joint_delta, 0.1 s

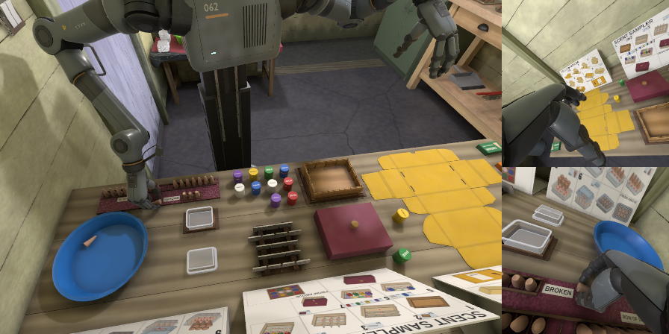R joints -45 68 -21 120 -7 -31 98, 293 -371 842, -2 25 -97, 88 -46 -14, 9, tips 17 29 124, 25 65 125, 6 44 75, -13 40 67. L joints -25 59 56 126 -107 92 -167, 371 421 1226, 1 0 -100, -98 -17 -1, 96, tips 17 13 122, 29 -106 123, 6 -107 125, -18 -107 121. Torso joints 790. Base. Camera 796 -207 1551, -59 21 -78, 35 94 -1

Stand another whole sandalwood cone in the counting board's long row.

R493549513462628640516500t500500500i500500500m500500499r500500500 L500500500499500500499500 B500500500
